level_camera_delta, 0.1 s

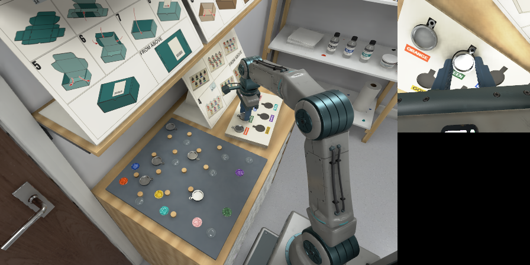R 162 725 716, 0 100 0, -25 0 97, 36. Base. Camera 763, -3 76 65, 100 4 0

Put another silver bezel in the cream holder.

R500504500500500500490 B500500500
